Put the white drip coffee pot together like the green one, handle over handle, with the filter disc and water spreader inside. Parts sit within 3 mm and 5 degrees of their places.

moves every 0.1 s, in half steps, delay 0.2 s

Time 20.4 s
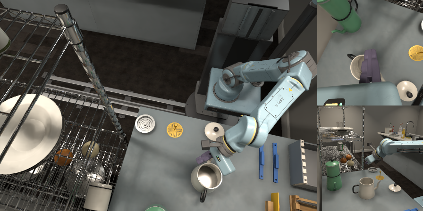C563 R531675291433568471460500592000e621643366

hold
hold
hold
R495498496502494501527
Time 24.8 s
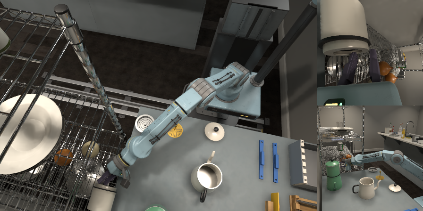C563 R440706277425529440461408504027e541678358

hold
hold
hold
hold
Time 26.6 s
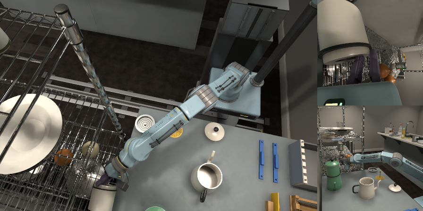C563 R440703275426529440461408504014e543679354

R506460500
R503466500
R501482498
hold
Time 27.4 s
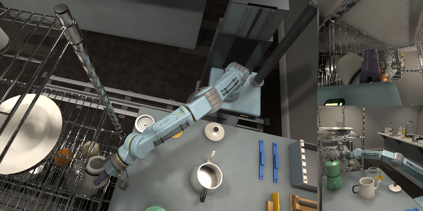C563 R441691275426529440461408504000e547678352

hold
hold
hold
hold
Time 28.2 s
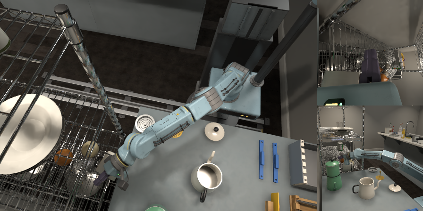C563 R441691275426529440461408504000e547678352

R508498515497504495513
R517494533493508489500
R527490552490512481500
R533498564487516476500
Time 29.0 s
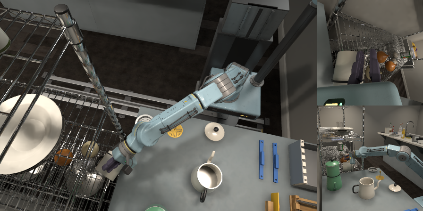C563 R448689289424536445447418520013e557662358

R525520555483520473500
R524528549485518474500
R521536541486518473500
R517544533486518473500
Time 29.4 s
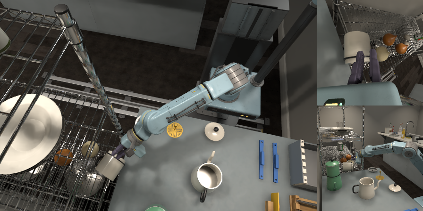C563 R456693304425546452435435540013e566652363

R513554524487518476500
R509556518487516478500
R506546508491512482500
R502530504493508489500
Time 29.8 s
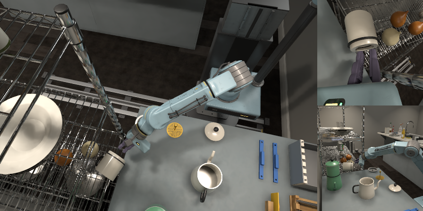C563 R459702310429554456430452553013e568652363

R500514500
R499506502
hold
R500498500501500498500
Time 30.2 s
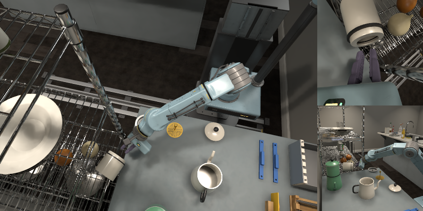C563 R459709311431558457430461560013e567653362

R500498500
hold
R498502499
R489510491502500504500
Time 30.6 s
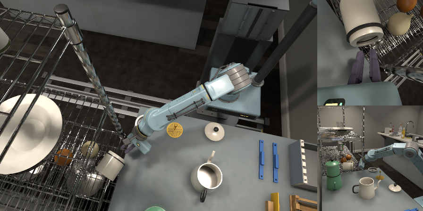C563 R460709311431559458430461560013e567654361

R479516485502498507500
R473522482502498507500
R470520483500500506500
R473522480502500504500
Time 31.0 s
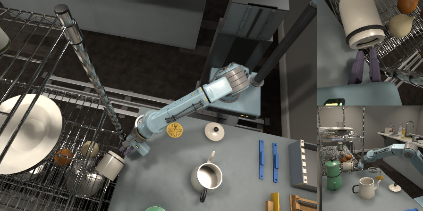C563 R457711309430558458431459559013e565656360

R476520485
R476518488
R476518488
R478512492
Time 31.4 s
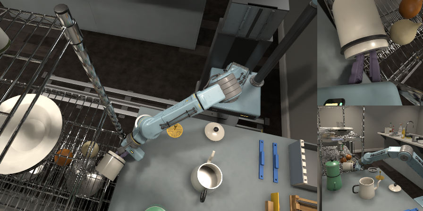C563 R451716305428556458432456559013e560662356

R481506497
hold
R497500500500500500525
hold
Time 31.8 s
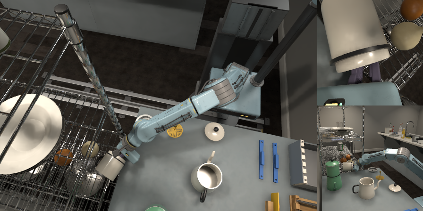C563 R447719304428556458432456559013e556667354

hold
hold
hold
hold
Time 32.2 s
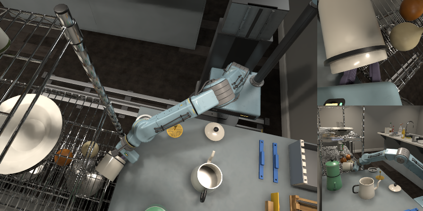C563 R446718304428556458432456559028e556667354

hold
hold
hold
hold
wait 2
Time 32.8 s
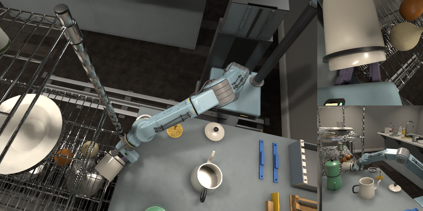C563 R446718304428556458432456559032e556667354

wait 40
R503500497
R505494497
R508486496
R508482496
R506480500
hold
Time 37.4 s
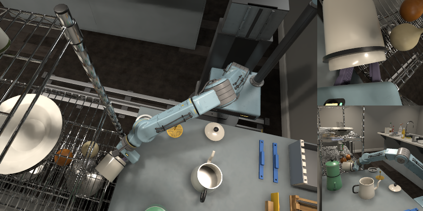C563 R447717303428556458432456558032e557666354

R502496501
R500500500
hold
hold
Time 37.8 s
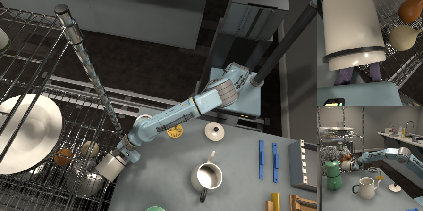C563 R448715303428556458432456558032e558666353

R511490499500498500500
R524482499
R539478504498492499500
R548484511500484497500
R556490526500476494500
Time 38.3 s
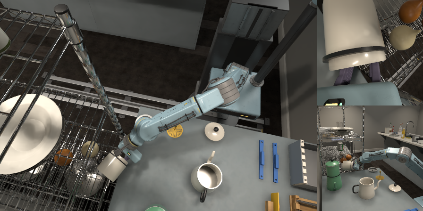C563 R452713303429556457431456557032e561661356

R564496530500470494500
R558496530500468494500e490450586
R552500522501464493500
R543500518501464493500
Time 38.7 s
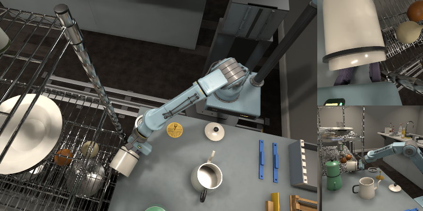C563 R462711308438558447421458546032e561651369

R537498515500464494500
R531500513498464493500
R527502512499464492500
R525502508501464493500
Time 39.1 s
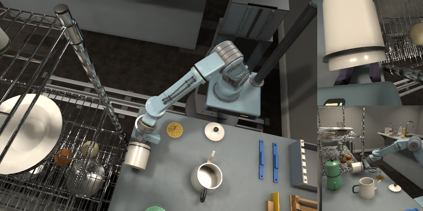C563 R472711312457561434410462523032e560645380

R523502506501466493500
R522502508501466493500
R522500508499464492500
R519500508499464492500
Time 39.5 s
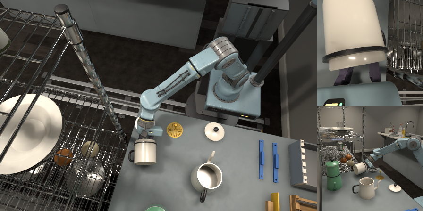C563 R479712315482563425406467495032e554646385

R519502508501464493500
R522502508500464494500
R521500510500466494500
R516504509501470493500
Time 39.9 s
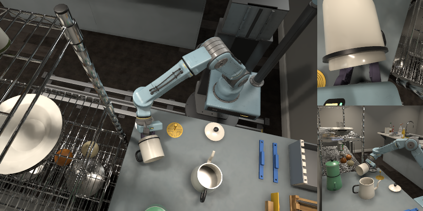C563 R483712316503564423408471472032e550649387

R515510507500474494500
R509518505500484497500
R506520502500492497500
R503520500
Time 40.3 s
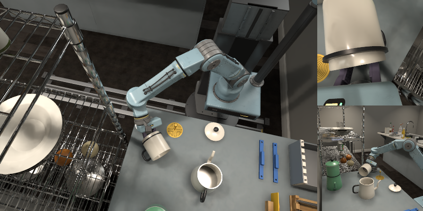C563 R487714318525564427417475450032e543653388

R500518500
R500510500
hold
hold
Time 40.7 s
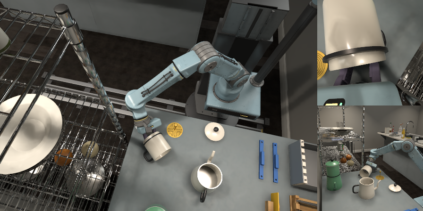C563 R487718318527564428418476448032e542654387

R500498500500500500490
R500498500500500500490
R500500500500500500490
R502500501500500500492
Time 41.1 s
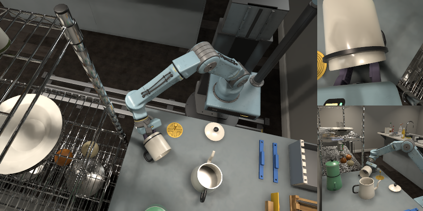C563 R487718318527564428418476448029e542654387

hold
R500500500
R499500502
R504496511
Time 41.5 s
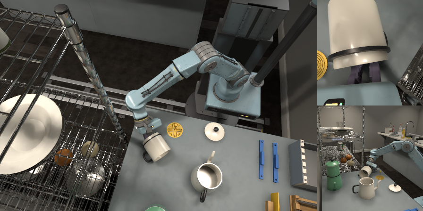C563 R488718318527564428418476448014e542654387

R506490521
R497478531
R489470538
R488470537
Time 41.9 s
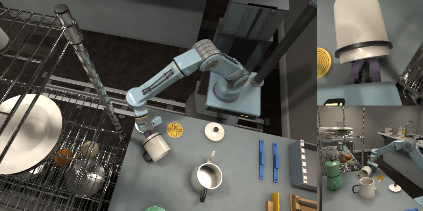C563 R488715322527564428418476448014e543652389

R492478525
R494488513
hold
hold
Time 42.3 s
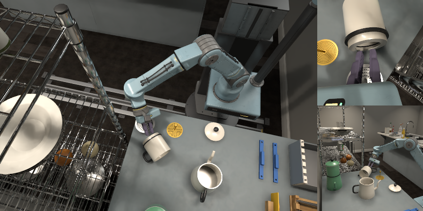C563 R486710328527564428418476448014e544651393

hold
R500486500505502504510
R497466500511504509500
R498444499518506515500
R497432497523510519500
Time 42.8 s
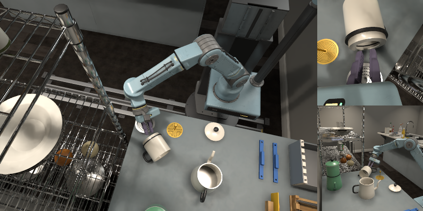C563 R486709328526565429418476448017e545650393

R500426494526510522500
R501430490527510520500
R503436484527510520500
R504440480526510522500
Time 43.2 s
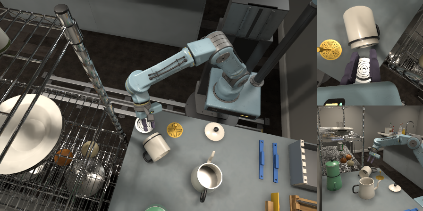C563 R485693328510580441418473449024e556644389

R506448474526510522500
R510458466526510522500
R513466456526510522500
R517474449526512522500
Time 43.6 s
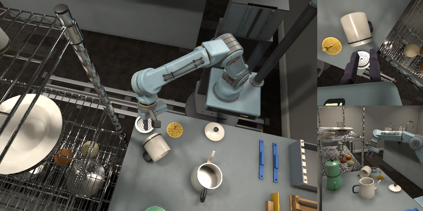C563 R486682324494590456419470450024e561643385

R519488440527512520500
R521500434527510520500
R519516437526510522500
R518524447526510522500
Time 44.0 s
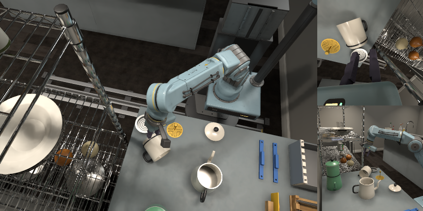C563 R490676313476594476419467451024e565646373

R515534458526510522500e534538429
R511546465526510522500e542542428
R509552474526510522500e544544432
R505560481527510520500e543548434
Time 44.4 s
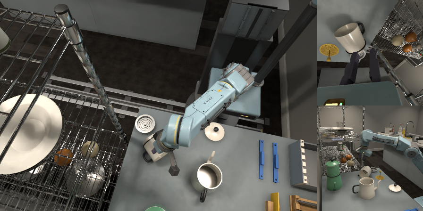C563 R494682300458591500421464450024e572657354

R503564487527510520500e546552436
R501568493525510521500e546560436
R500570497525510521500e545566441
R500566500523510519500e538568446
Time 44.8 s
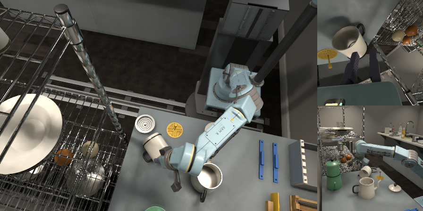C563 R495693296447582519423462448024e580665343

R499550502515508513500e527554462
R499530504509504508500e518536476
R499512504
R501504498502500501500
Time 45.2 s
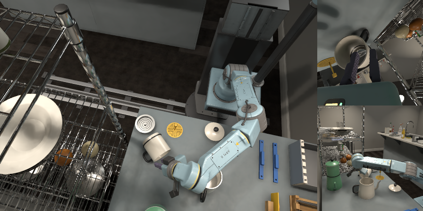C563 R496707295438570535425460447024e588679332

hold
R500502500
R497502503
R491506511502500501500
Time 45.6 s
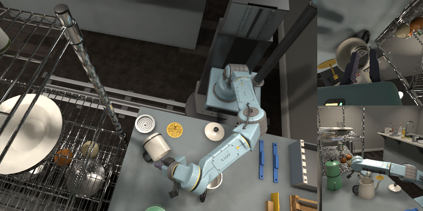C563 R495709295437568537425460447024e589681330

R482510519e506516492
R479512522502498501500e506514492
R480514520
R483512520
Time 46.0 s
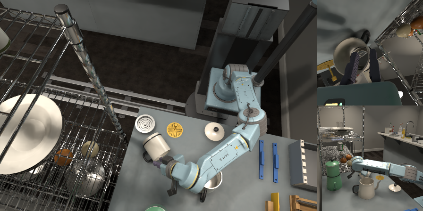C563 R493710298437568537426460447024e589682329

R486512517
hold
hold
R500500500
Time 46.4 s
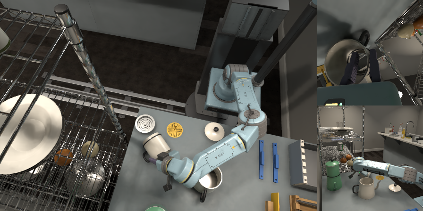C563 R489713302436568537426460446024e589683329

R500500500500500500476
hold
R500500500
hold
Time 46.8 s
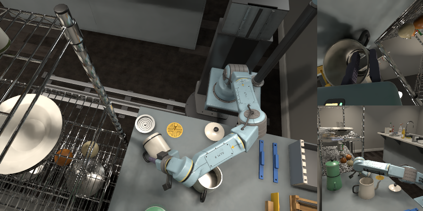C563 R489713302436568537426460446017e589683329

hold
hold
R500494500
R500486500
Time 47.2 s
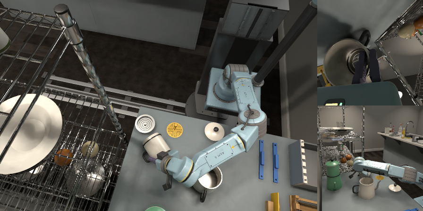C563 R489713302436568537426460446007e589683329

R500472500
R500464500
R499464502
R500474500
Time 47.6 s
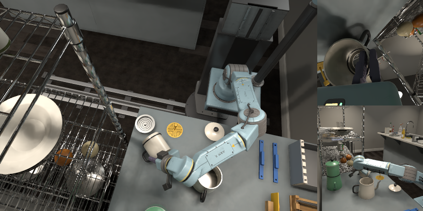C563 R489708302436568537426460446007e588681330

R500486500
hold
R500498500
hold
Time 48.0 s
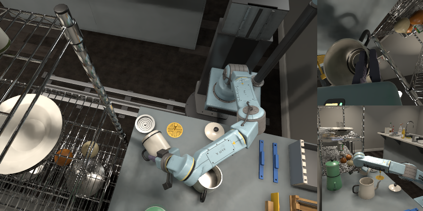C563 R489704302436568537426460446007e587680331

hold
R506494500495500496500
R513488497489500491500
R520478498480498486500
R524476497474498481500
R528470495472498477500
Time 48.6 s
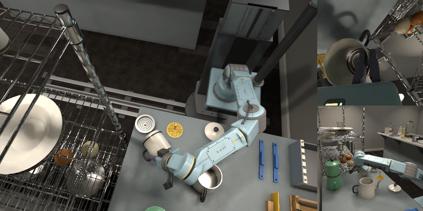C563 R491703302439572533424460448007e588675334

R528472495472498477500
R527472496472498477500
R527472496472500477500
R526472493471500478500
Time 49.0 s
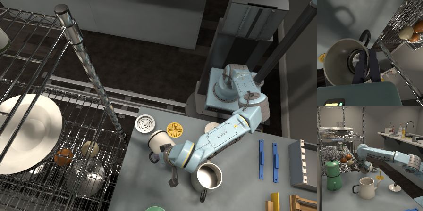C563 R496698301450585517420462455007e587667340

R528472495470498477500
R528472495472498477500
R528472495472498477500
R528472495471498478500
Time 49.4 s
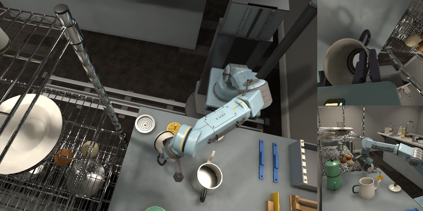C563 R502692300466594496414467462007e585657349

R528472498471498478500
R529474496472498477500
R527474496472498477500
R527474496471498478500
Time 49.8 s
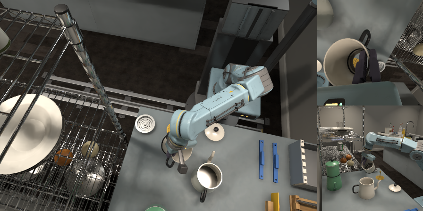C563 R509685299484595472409475468007e584649359

R527474496471498478500
R527476496472498477500
R527480496472498477500
R527482496471498478500
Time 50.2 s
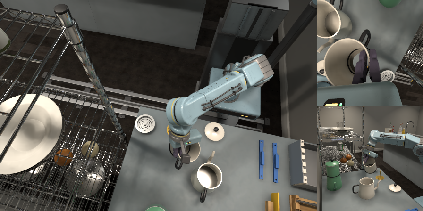C563 R514680298498589454406483471007e583644365

R527484496471500478500
R524490497472500477500
R523496498475498479500
R517502499483498486500
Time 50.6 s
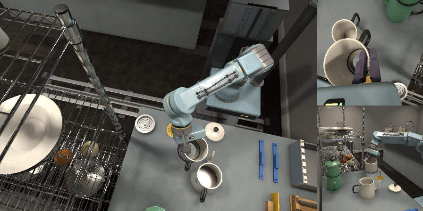C563 R521676297514574434404494473007e583640374

R510502501489500491500
hold
hold
R501500498
